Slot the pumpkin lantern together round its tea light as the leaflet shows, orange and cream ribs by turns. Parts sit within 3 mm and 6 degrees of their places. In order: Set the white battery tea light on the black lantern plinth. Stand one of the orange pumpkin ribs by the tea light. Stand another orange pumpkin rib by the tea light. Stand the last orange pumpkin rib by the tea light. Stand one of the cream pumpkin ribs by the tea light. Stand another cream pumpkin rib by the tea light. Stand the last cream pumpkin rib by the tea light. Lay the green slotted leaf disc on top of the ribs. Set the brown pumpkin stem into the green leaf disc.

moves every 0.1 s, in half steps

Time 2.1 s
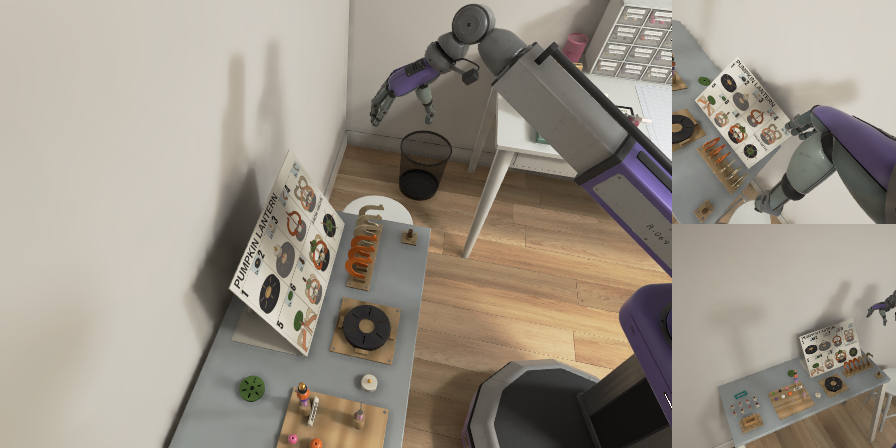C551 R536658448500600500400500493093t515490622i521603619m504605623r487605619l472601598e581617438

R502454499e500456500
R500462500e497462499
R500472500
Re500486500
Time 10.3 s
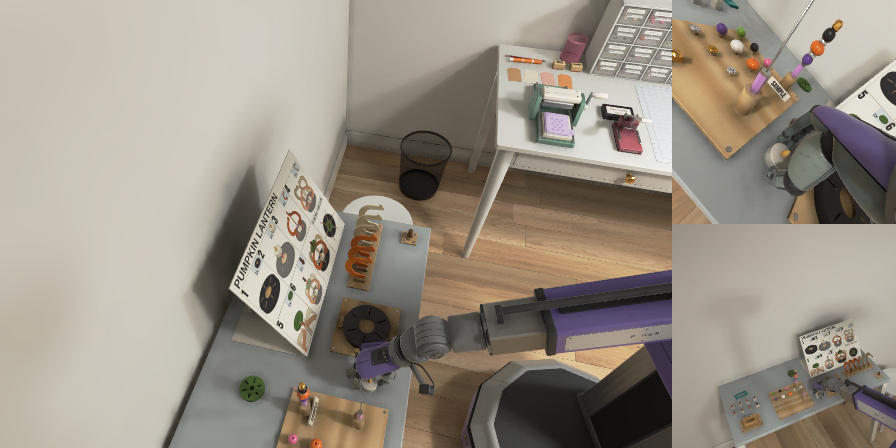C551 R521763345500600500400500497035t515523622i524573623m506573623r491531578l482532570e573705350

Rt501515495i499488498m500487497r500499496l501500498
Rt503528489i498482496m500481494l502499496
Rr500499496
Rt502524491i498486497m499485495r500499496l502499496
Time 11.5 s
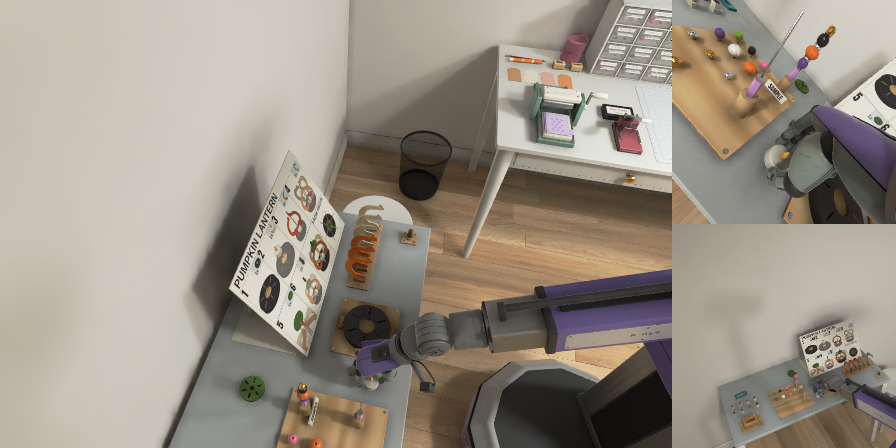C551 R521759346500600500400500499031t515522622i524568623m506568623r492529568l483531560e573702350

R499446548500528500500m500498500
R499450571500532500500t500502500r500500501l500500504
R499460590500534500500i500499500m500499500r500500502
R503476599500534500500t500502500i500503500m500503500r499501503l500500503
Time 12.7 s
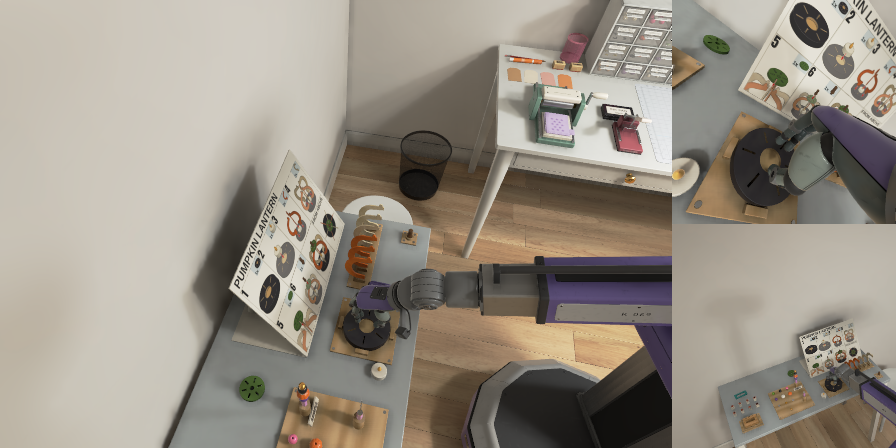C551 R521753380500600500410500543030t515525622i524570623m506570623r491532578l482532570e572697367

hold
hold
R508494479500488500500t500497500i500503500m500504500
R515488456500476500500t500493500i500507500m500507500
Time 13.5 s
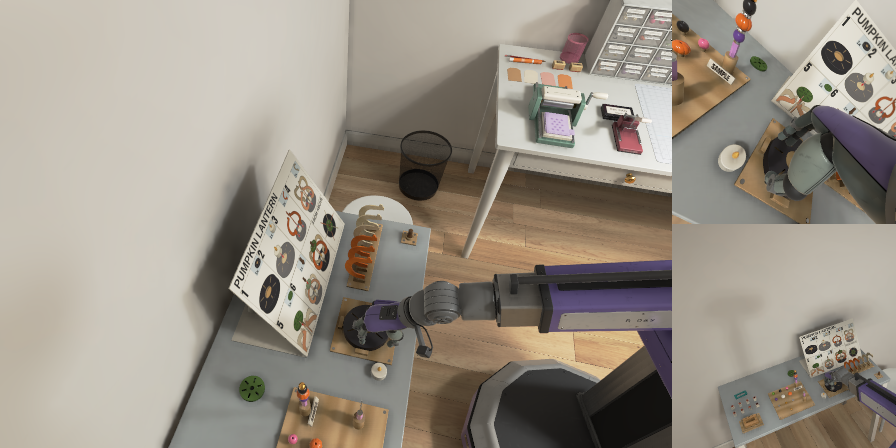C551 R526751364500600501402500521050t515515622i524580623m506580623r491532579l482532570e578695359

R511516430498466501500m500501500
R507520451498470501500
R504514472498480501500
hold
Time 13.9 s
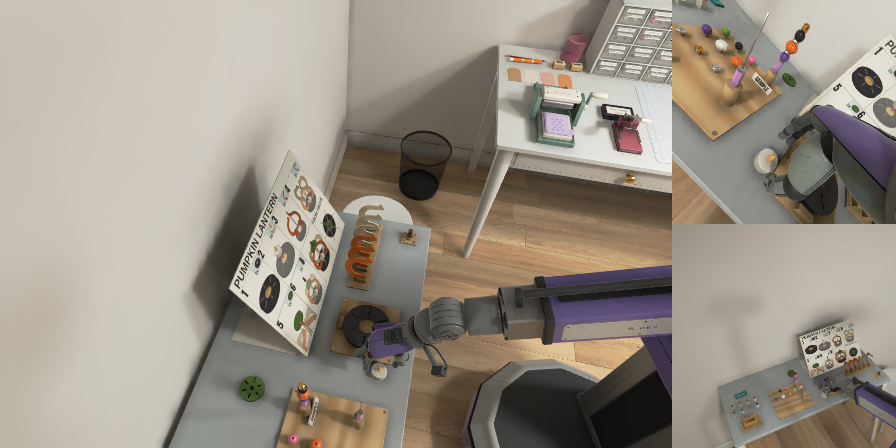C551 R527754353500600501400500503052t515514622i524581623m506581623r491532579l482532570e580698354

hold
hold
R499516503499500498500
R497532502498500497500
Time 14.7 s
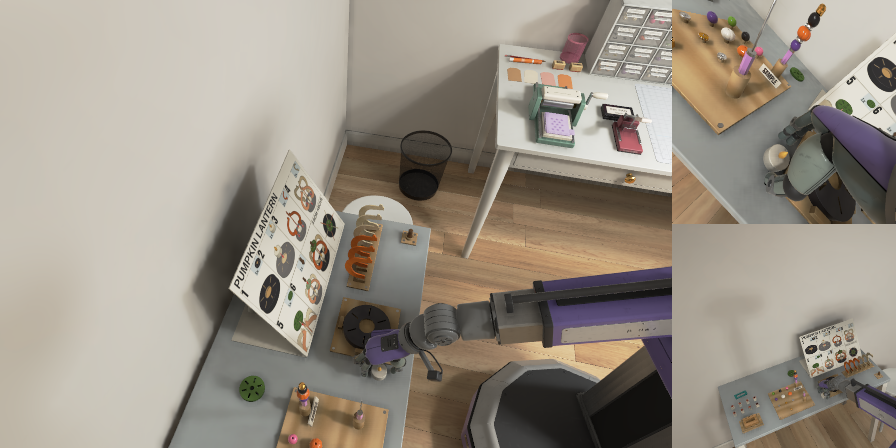C551 R527763352501600500400501501052t515514622i524581623m506581623r491532579l482532570e578704355

hold
hold
hold
R503498501t500502500m500498500
Rt500505500i500496500m500495500
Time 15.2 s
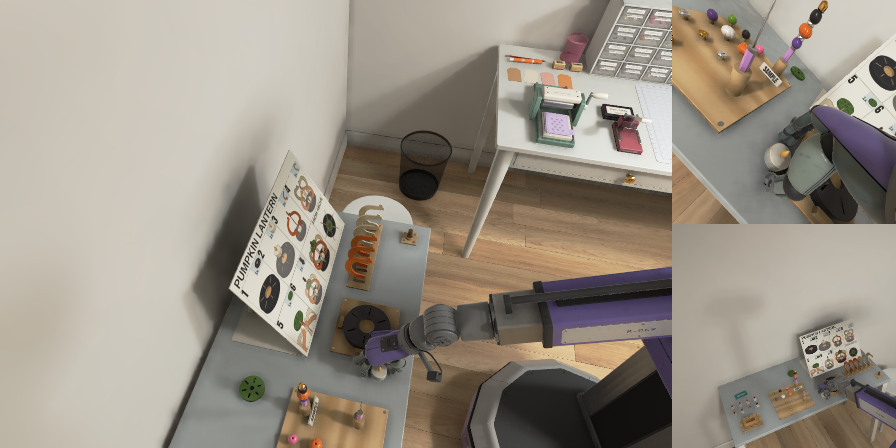C551 R527763353501600500400501501051t515515622i524581623m506581623r491532579l482532570e578704355

Rt500508500i500493500m500492500
R502498499t500509500i500490500m500495500
Ri500496500m500495500
Ri500496500m500496500
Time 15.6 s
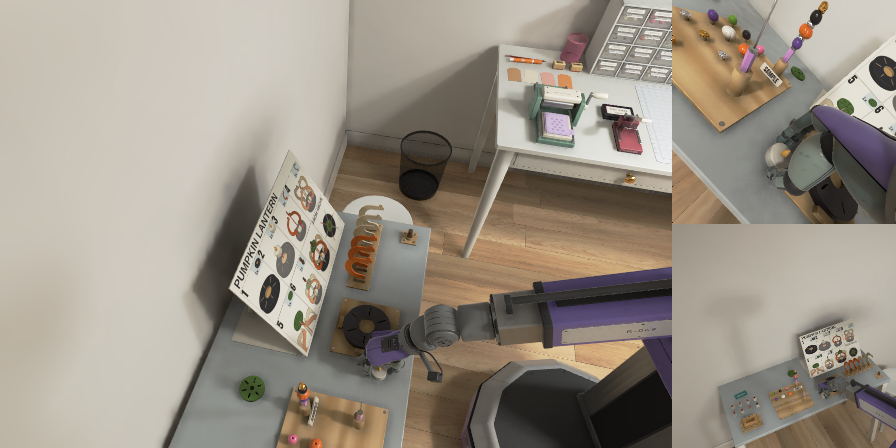C551 R527763352501600500400501501034t515524622i524572623m506574623r491532579l482532570e578704355

Rt500499499i500496499m500495499r500500499
R501494502t500505498i499490499m500493499r500499496l501500497
R501484502t501512496i499489498m500492498l501499496
R499470510500504500500t501514496i499492499r500499496l502499496
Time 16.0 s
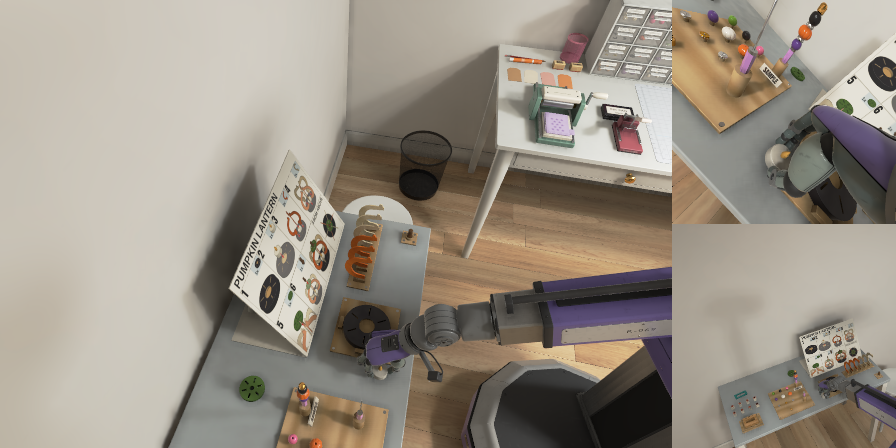C551 R527762352501600500400501501030t515523621i524567623m506569623r492531576l482532568e578703355

R496456524501512502500t501515496i499492499m500494498r500499496l502499496
R492450547501520502500t501513497i499493499r500499496l502500496
R488450571501526502500t501510498m500494499r500499496l501499496
R483462590500532500500t501507498i500495499m500496499r500499496l500499496
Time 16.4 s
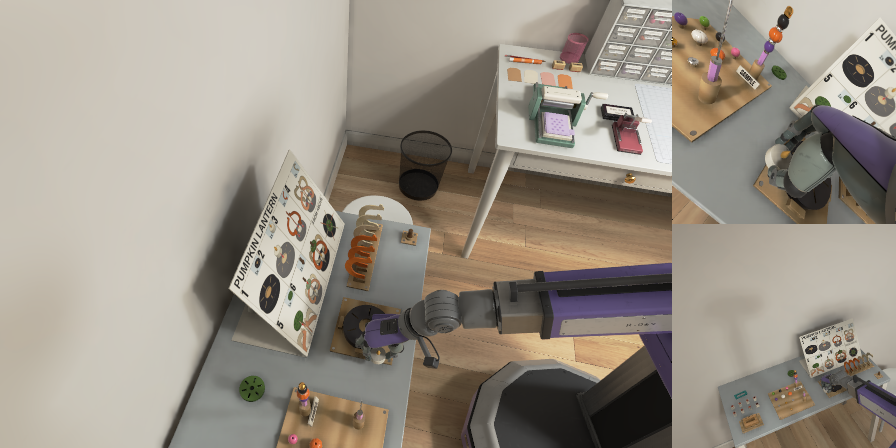C551 R525753361500600500401500513030t515523621i524567623m506569623r492530572l484531562e577696359

R479478600500534500500t501505499i500496499m500497499r500499496
R480500590501530502500t501503499m500498499r500499496l500501498
R484518569501522502500t501503500i499497500r500500497l500501501
R490522541503514501500m500498500r500501499l500501503
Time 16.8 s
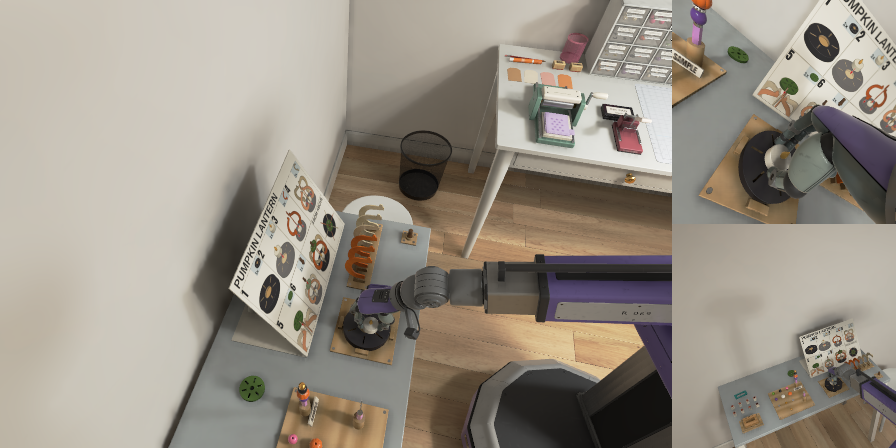C551 R521752377500600499405500532031t515522622i524567623m506569622r492529568l483531559e573696368

R495514519t501507499
R500504504t501505499
Rt500503499
Rt500502499i500498499m500499499r499500500l500500502
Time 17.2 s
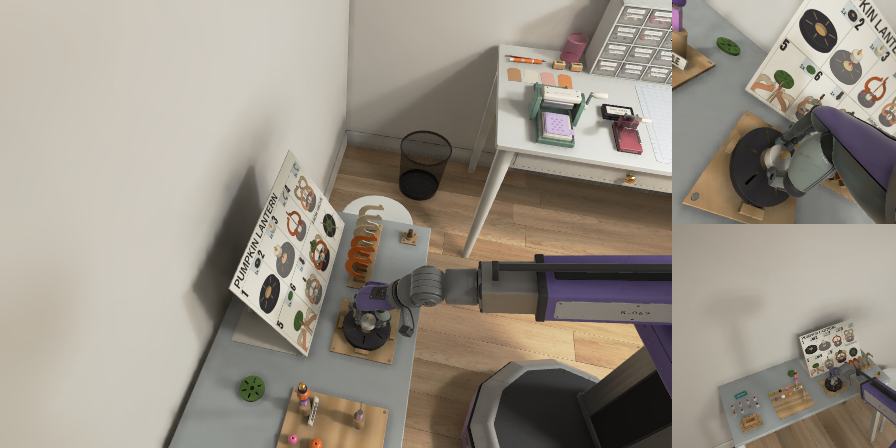C551 R521754380500600501406500535031t516522622i524567623m506569623r492530569l483531561e572697369

R501500502t500501500r500500502l500500504
R498506501r500500503
R498512501t500504500l500501504
R498514501t501509498i499496499m500497499r500500499l501501501
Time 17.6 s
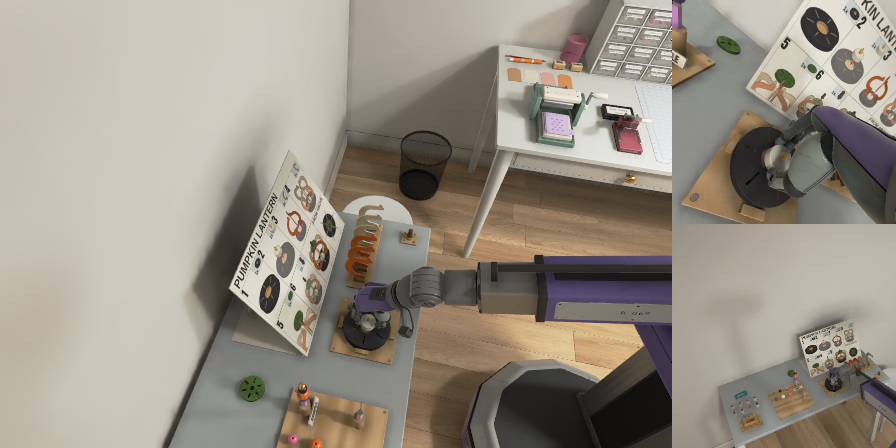C551 R520755380500600501406500535032t515521622i524567623m506569622r492530573l482531565e572699369

R500510500t501513497i499495499m500496499r500499496l501500497
R500508500
R502506499497500499500r500499496l501500496
Rt501508498r500499496l501500496
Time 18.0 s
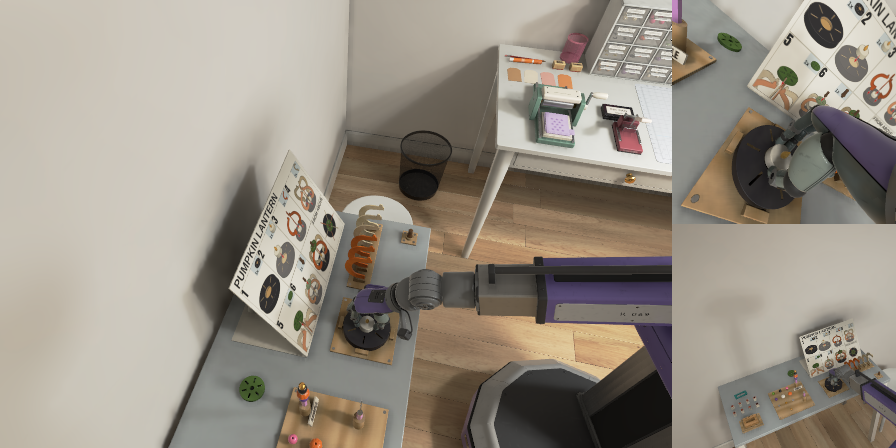C551 R520758380500600500406500535030t515523622i524567623m506569623r492529569l483531561e571700369

R501500502r500499496
Rt501507499i500495500r500500496
Rt501507499m500497500
Rt501506499
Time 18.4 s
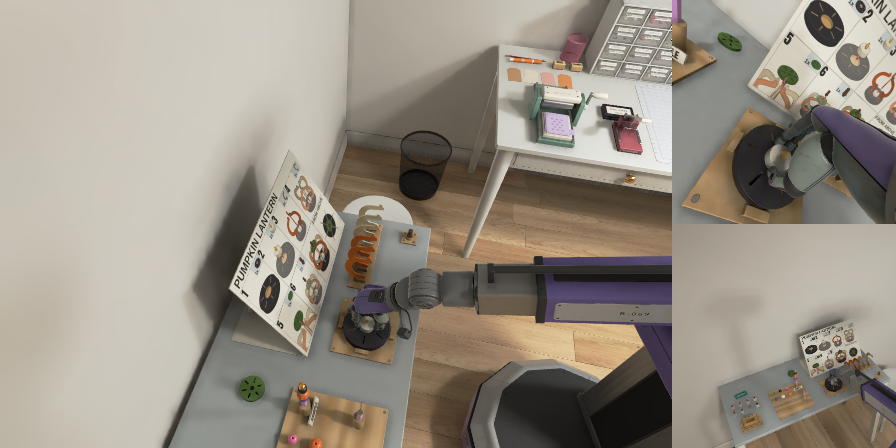C551 R520758380500600500406500535030t516522622i524567623m506569623r492528565l483531558e571700370

Rt500503499i499498499m500499499r500500499
R503500501t500501500i499500500m500500499r500500501
Rt500500499i500501500
Rt500499500i500501500m500501500
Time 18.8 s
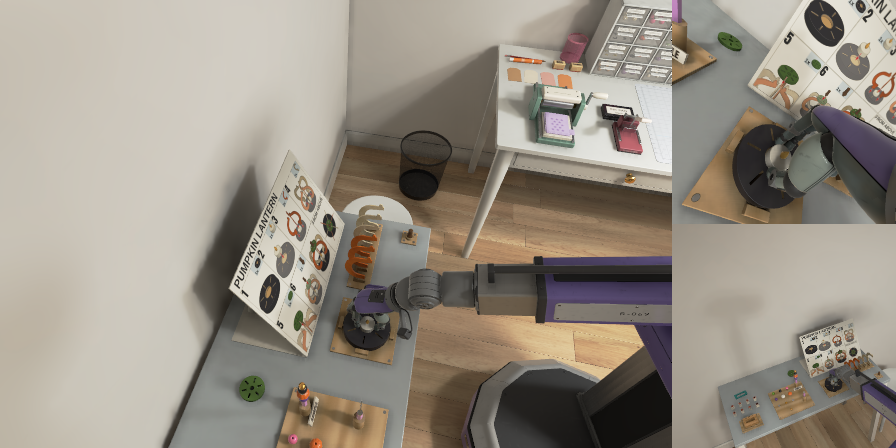C551 R520758380500600500406500535032t515521622i524568623m506569622r493528566l483531558e571701370

Ri500501500m500501500
Rt500499500i500502500m500502500
R500496500t500496500i500505500m500505500l500500501
R500488500t500495500i500509499m500507500r499501504l499500506
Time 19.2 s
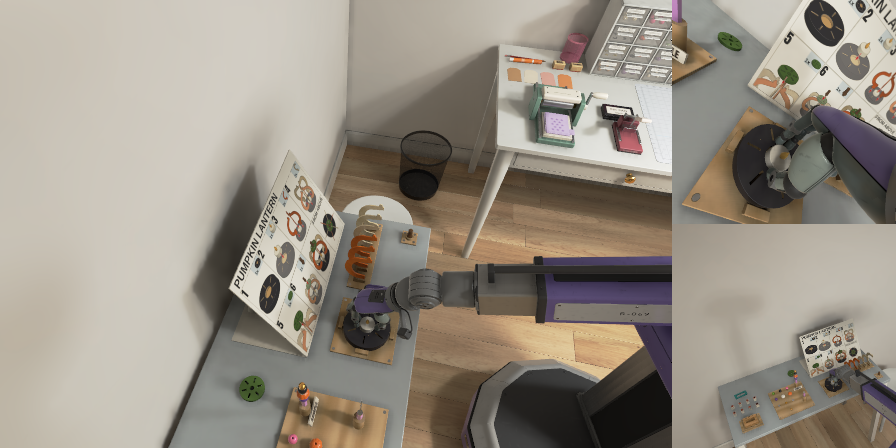C551 R520758380500600500406500535037t515520622i524570623m506572622r493528566l483531558e571700370

R500476500t500497500r499501506l499500505
R501464502r499500505l500501509
R503466501i500502500r500500505l500501506
R503480501r500501503l500501506
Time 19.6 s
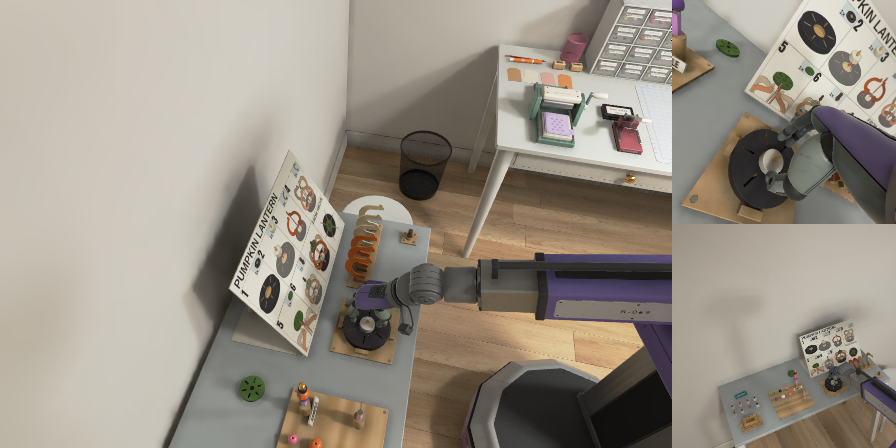C551 R520752380500600500406500535046t515517622i524578623m506577623r492529574l482531566e572696370

Rr500501502
Rr500501502
Rr500501502l500501502
R501496502500504500500t500501500i500498500m500499500
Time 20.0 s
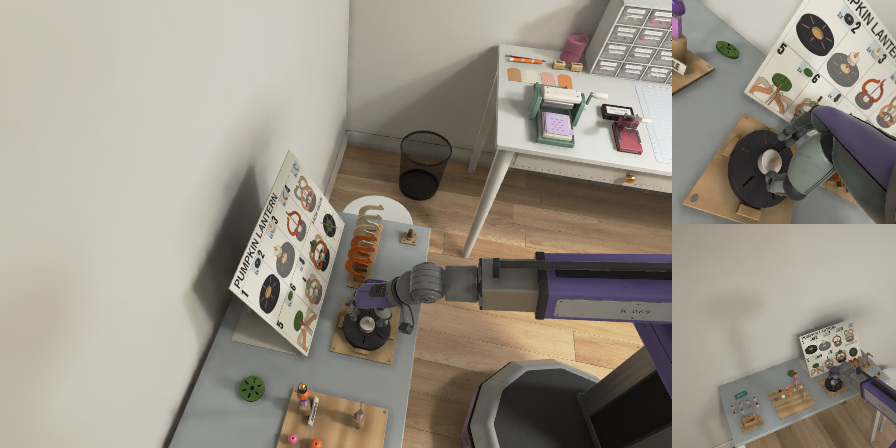C551 R520752380500600500406500535046t515517622i524578623m506578623r492531578l482532570e572695370

R501486506500516500500t500505500i500495500m500496500
R500474512501530502500t500508500i500492500m500492500
R502464522501538502500t500510500i500490500m500490500
R502458529500540500500t500510500i500489500m500489500
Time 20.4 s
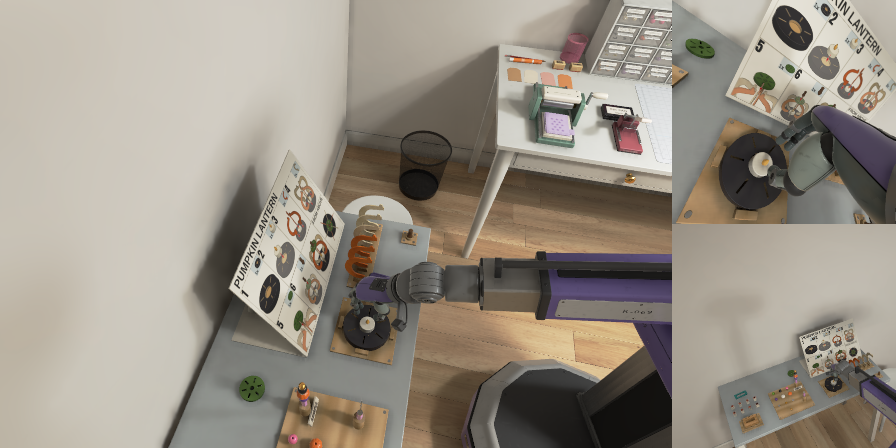C551 R520747383499600500415500553028t515525622i524569623m506568623r492531578l482532570e571692368

R501454539502542499500t500509500i500496500m500496500
R500452545502542499500t500503500i500496500m500496500
R500456549502542499500t500503500
R499458552500540500500t501507497i499495499m500495498r500500498l501500499
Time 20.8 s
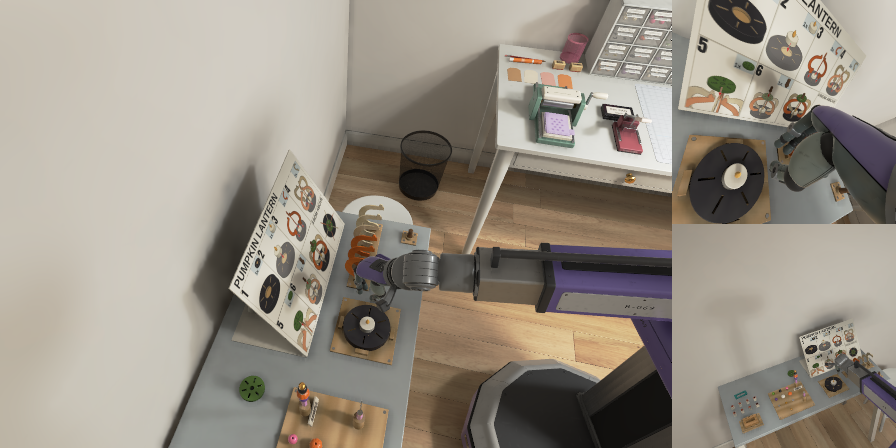C551 R520738391500600500433500574017t515531622i524563623m506563623r492531578l482532570e567685369

R499462555500540500500t499500500i500499500m500499500r499500500l501500500
R497466556500542500500t500502500i500499500m500499500
R496474554502542499500t501511497i499494499m499495499r500499497l501500498
R494480551502540499500t500499501i500501500m500501501r500500499l500500501
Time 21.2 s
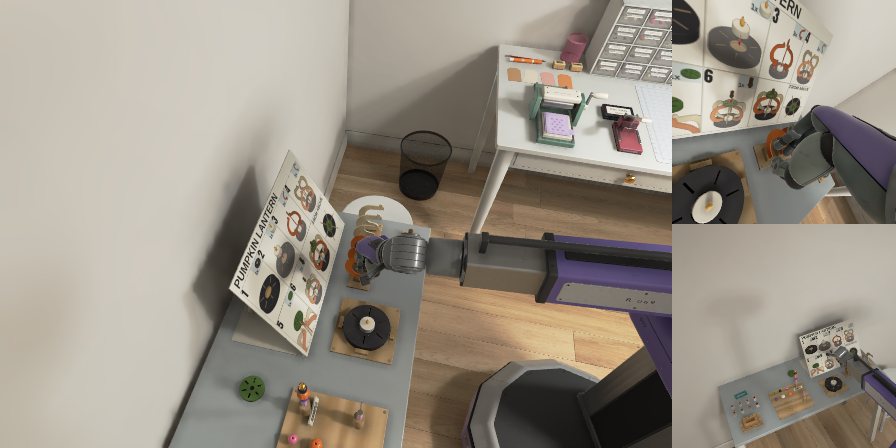C551 R519732402500600500456500590005t516539620i523559622m506559622r491531577l482532569e561680373

R494488548502540499500i500502500
R495494545500540500500t499493502r500501501
R493502542502540499500
R492508536502540499500
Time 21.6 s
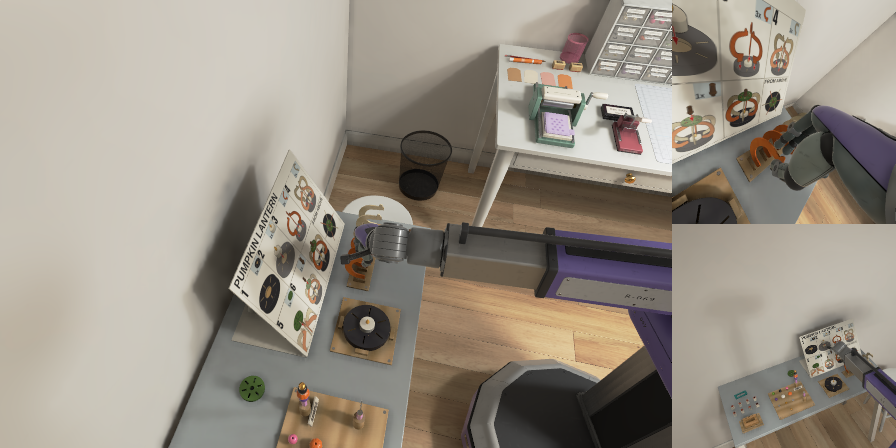C551 R518731410500600500479500598015t515533622i524562622m506562623r491531578l482532570e552679378

R492514529502542499500
R496518524500542500500
R496522517500540500500
R497524514500538500500
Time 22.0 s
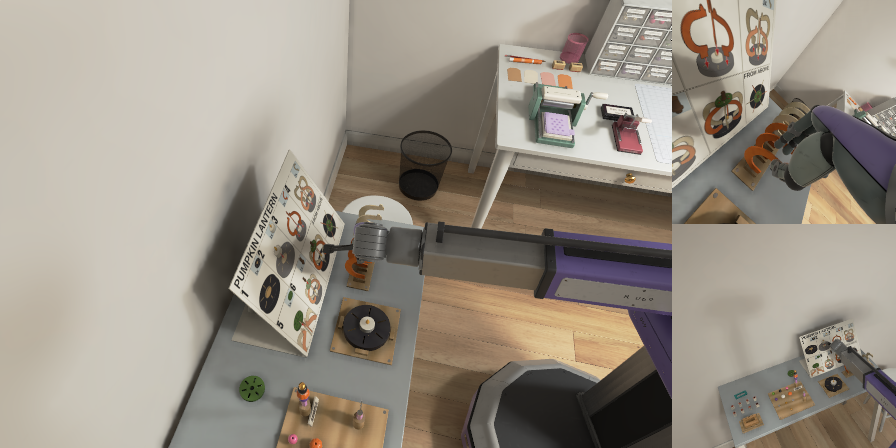C551 R517735415500600500507500600015t515533622i524562622m506562623r491532578l482532571e543682381

R497528507500530500500
R499530503500518500500
R502520499500508500500
hold
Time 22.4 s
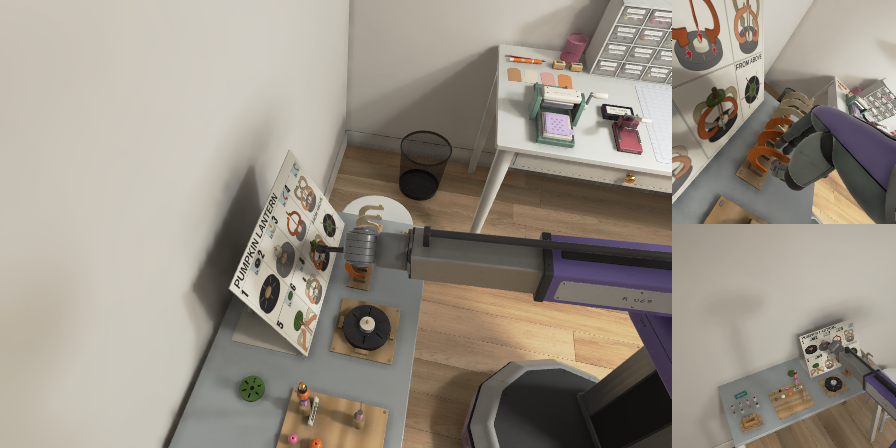C551 R516741415500600500522500597015t515533622i524562622m506562623r491532578l482532571e538687382

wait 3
R501500502t500502500i500501501m500498500
Rt500505500i500498500m500494500
Rt500505500i500497500
Rt500504500i500496499m500494500
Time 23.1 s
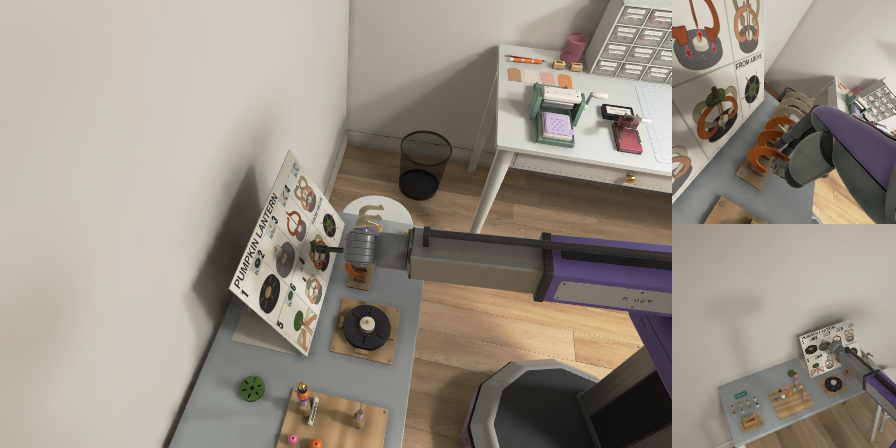C551 R516741416500600500522500598010t515536622i524562623m506559623r491532578l482532571e538687382

Rt500504500i500496499m500494500
Rt500504500
Rt500499500i500501500m500499499
hold
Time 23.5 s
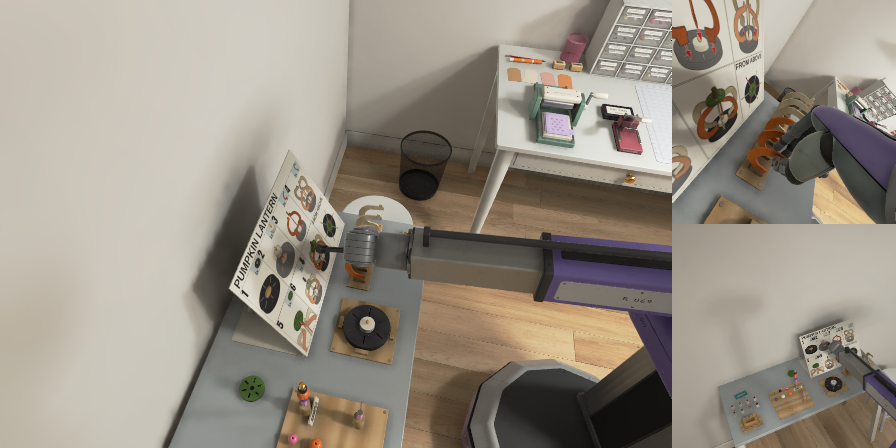C551 R516741416500600500522500598003t515538622i524558622m507554624r491532578l482532571e538687382

hold
Rm500499500
hold
Rt500506498i500503501m499498499r500499499l501500500
Rt501512496i499500500m499495497r500499496l501500497
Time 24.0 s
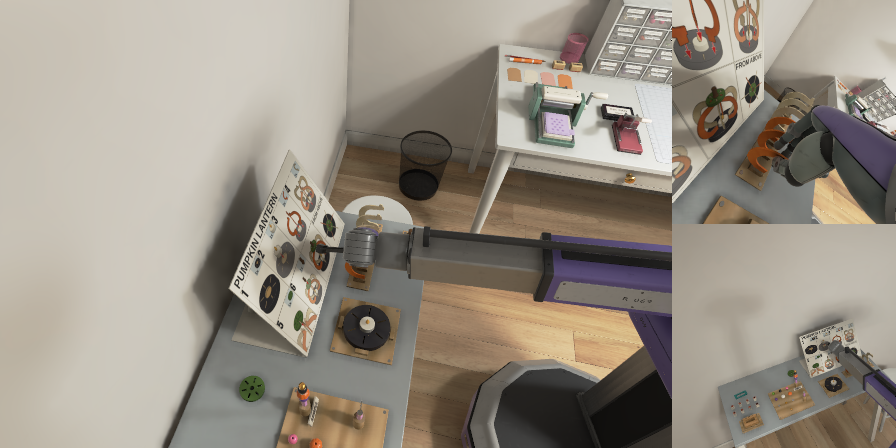C551 R516741416500600500522500598004t515539622i524561623m506554623r491531578l482532570e538687382

Rt502516494i499496499m499493496l502499496
Rt502513495m500492496r500499496
Rm499490495r500499496l502500496
Rr500499496l501499496
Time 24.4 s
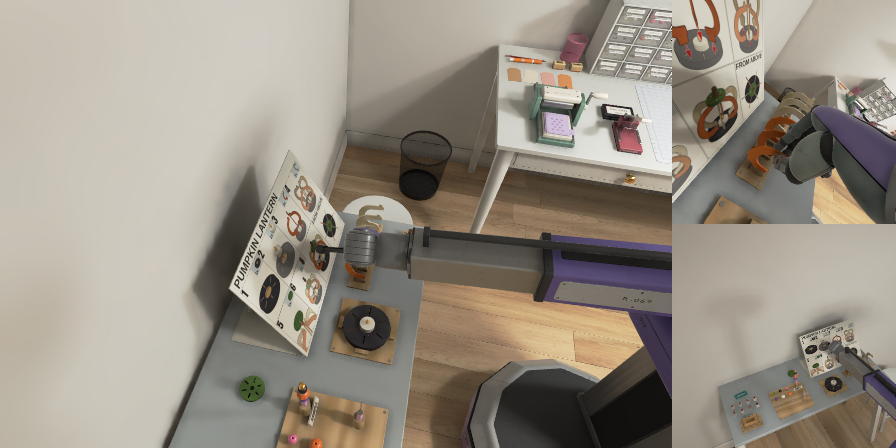C551 R516741416500600500522500598000t515541621i523557621m506555623r492530573l483531565e538687382

Rt501511495r500499496l501499496
Rr500499496l501499496
hold
Ri500498500m500489495r500499496l501500497
hold
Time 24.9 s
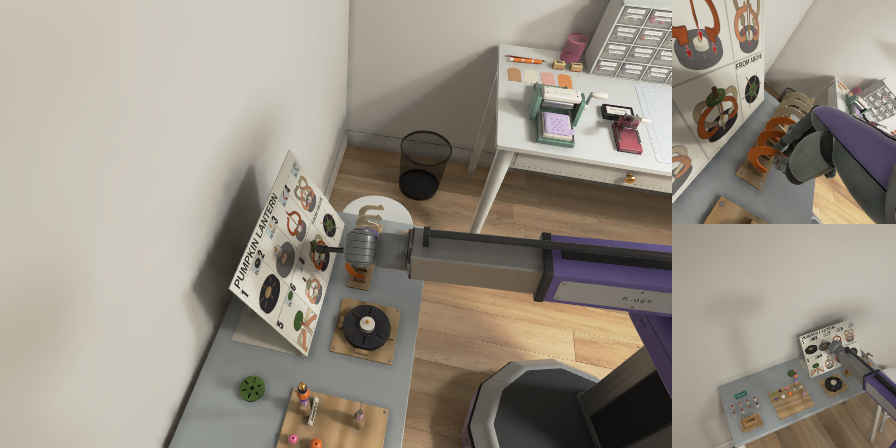C551 R516741416500600500522500598000t515541621i523556622m505554623r492529568l484530559e538687382

Rr500499496
R500496500t501510496i500499500m500491496r500500496l500501499
R500486500t501509497i500501500m500492497
R502474499500498500500t501507497m500493497l500501499
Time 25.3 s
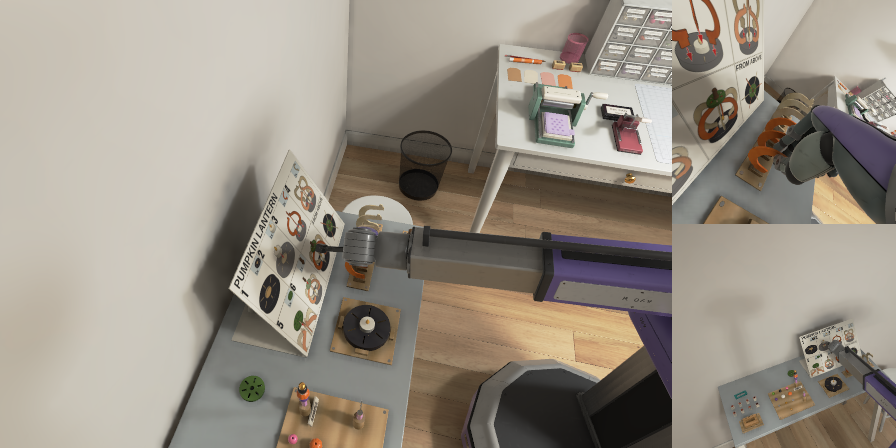C551 R516740416500600500522500598000t515541621i523557622m506554623r492528565l483531557e538687382

R499458491500488500500t501507498i500501500r500500497
R494446478500478500500t500506498i500502500
R486444450500470500500t500507498i500499500m500492497
R482454422500466500500t499506498i500497499m500493497r500501499
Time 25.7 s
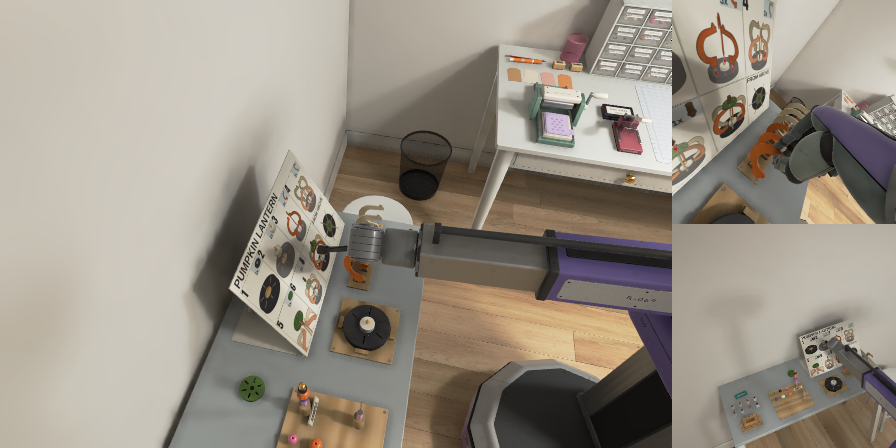C551 R514730409500600500506500600000t516541622i523559622m506552623r492528564l483531556e540679378

R481470401500464500500m500494498l501500501
R485486392500466500500l501500502
R488502390500466500500i500499500
R492516392500468500500
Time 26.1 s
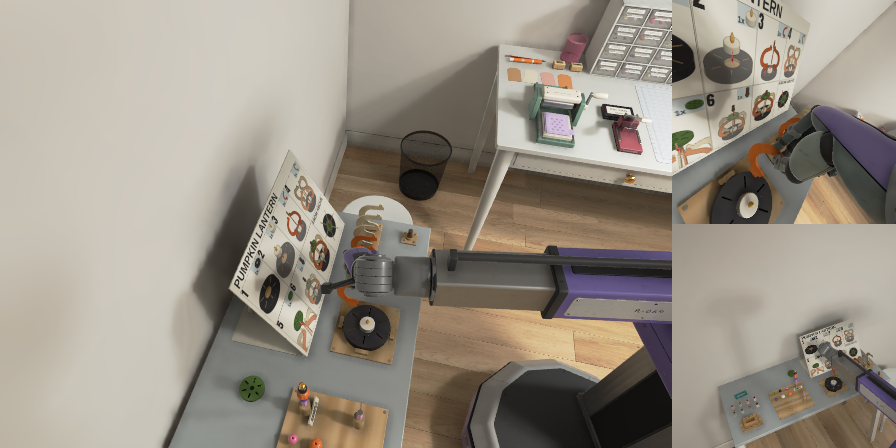C551 R511728390500600501486499599000t516541622i523558622m507552623r492529564l483531557e544676361

R498526412498472501500r499500499
R501530436498478501500t499506498l500500502
R503520467498486501500
R503508489
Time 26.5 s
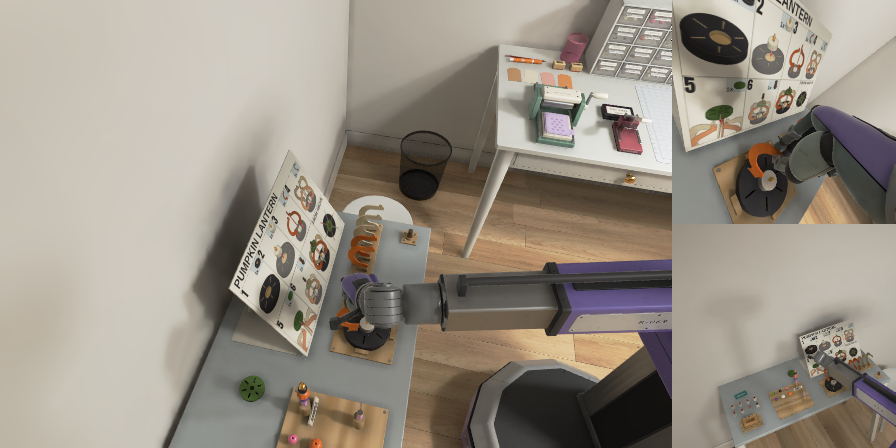C551 R511733377500600501470499595000t516540622i523558622m507552623r492529565l483531557e547680351

hold
hold
R501502502502486503500
R501504502505470504500
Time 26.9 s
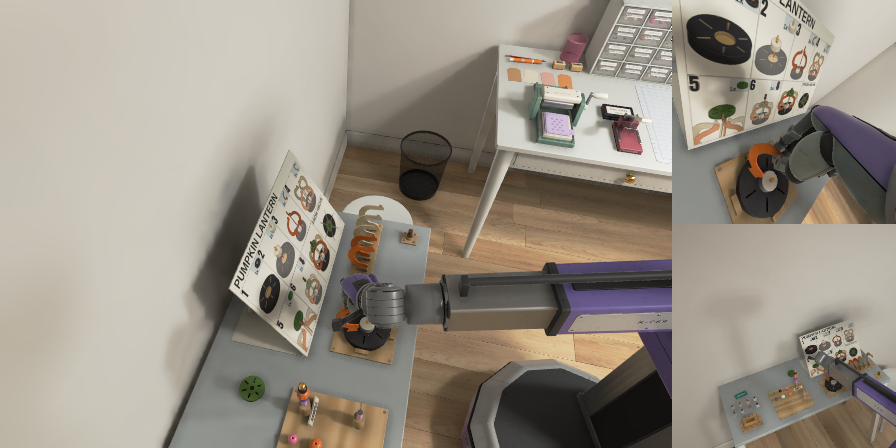C551 R510734377499600501465498594000t516540622i523558622m507552623r492529565l483531558e548681351

R503506501508460505500
R503506501508460505500
R503506501506474506500
R503504501
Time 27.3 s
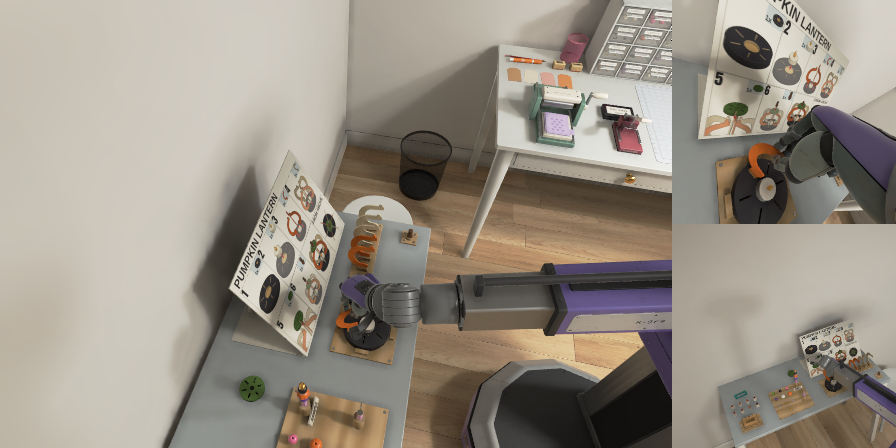C551 R511735377496600505445493583000t516540622i523558622m507552623r492529565l483531558e556683352

R503504501501498502500
R501506502
R501508502
R501508502
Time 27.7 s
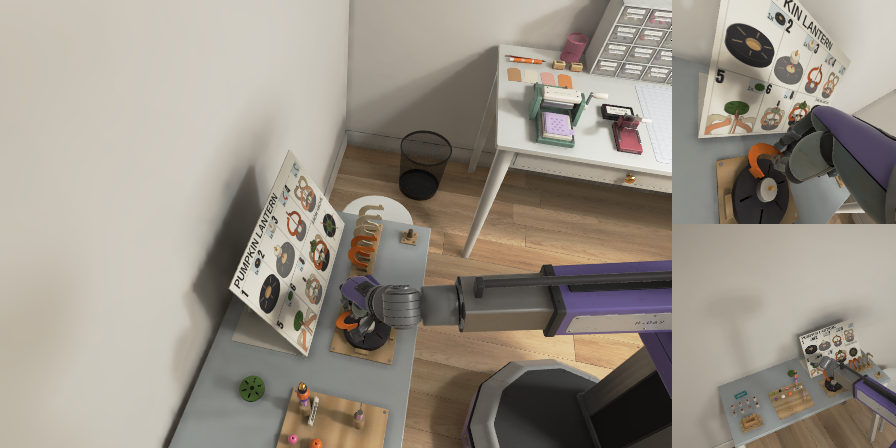C551 R511736377495600506445493583000t516540622i523558622m507552623r492529565l483531558e556685353

hold
hold
hold
R502504499
R502510499
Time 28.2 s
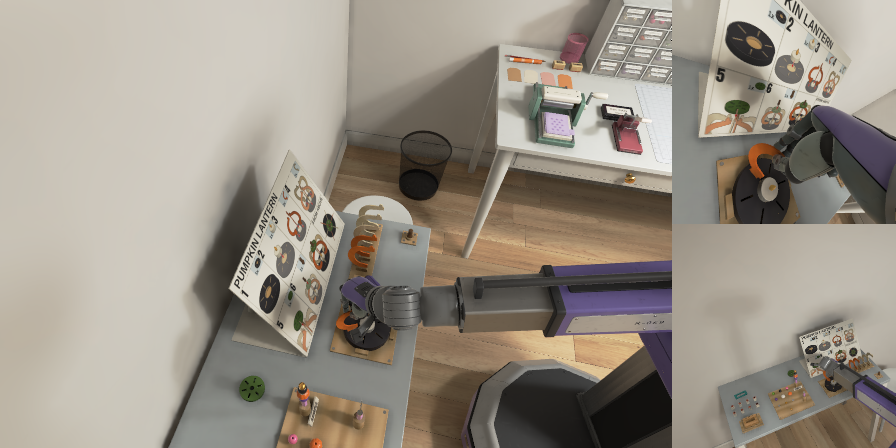C551 R511737377495600506445493583000t516540622i523558622m507552623r492529565l483531558e556686352

R501512502
R501510502
hold
hold
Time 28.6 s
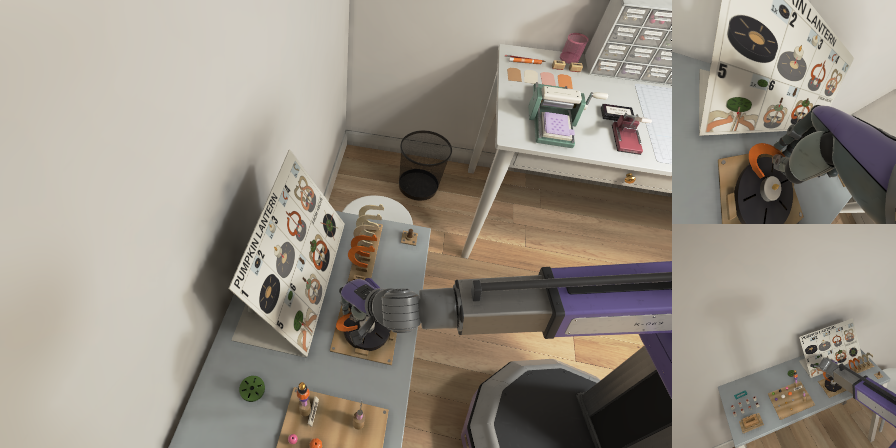C551 R510739377495600506445493583000t516540622i523558622m507552623r492529565l483531558e556688352

hold
R501502502t499503499m499497499r500500499
Rt500501500i500499500m500499500r500499500l501500500
Rt500499500i500501500m500501500r500500499l500500499
Rt500499500r500500499l499500500
Rt500499500i500502501m500501500l500500501
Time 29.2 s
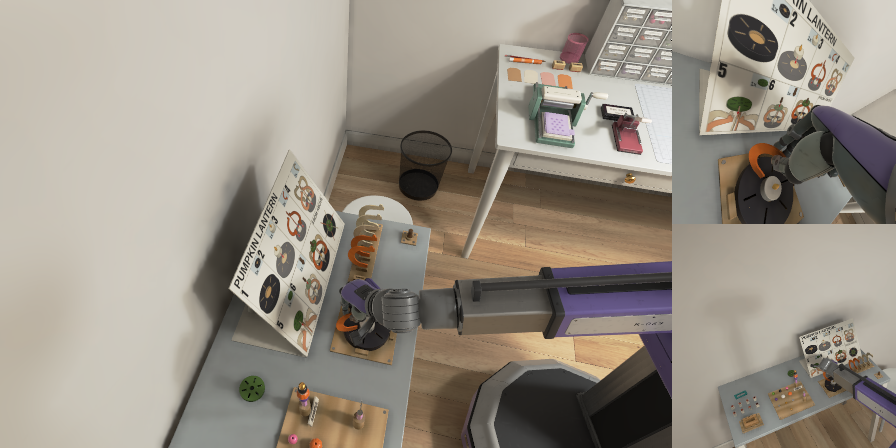C551 R510740377495600506445493583002t516539622i523559622m507554624r492529565l482531557e556688352

R503494501t500499500m500502500l500500501
R502470503t500495500i500505501m500505500r500500501l501500501
R504446510500504500500t499494499i500505500m500509499r500501505l500500506
R506438529499516498500r500501505l500500509
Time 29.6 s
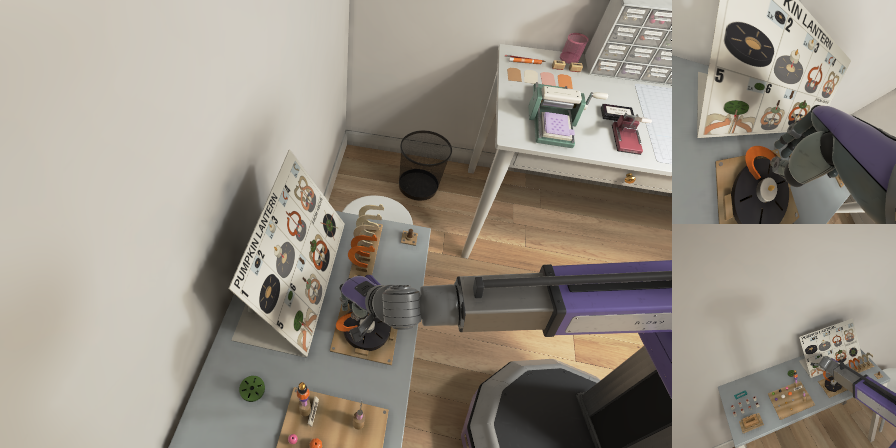C551 R511737377495600506445493583009t516536622i523562623m507557624r492529566l482531558e556684353

R509446553497528499500t499498500i500501500l500500505
R512458577497536499500i500499500r499501503l501500505
R516468594496538498500i500498500m499500500r499501503l501500504
R517482604498538497500r499501503
